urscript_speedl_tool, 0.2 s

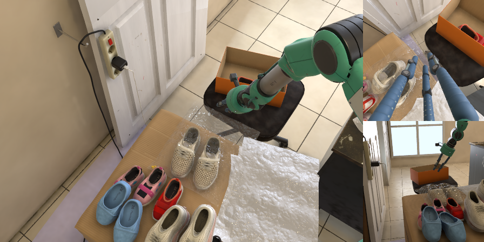R 158 1311 859, -27 86 43, 48 -27 84, 33. Camera 1479, -1 86 51, 100 1 0

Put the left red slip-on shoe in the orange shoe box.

speedl(in_tool([0.009, -0.044, -0.008, -0.06, -0.02, 0.20]), a=5)
rq_move(189)
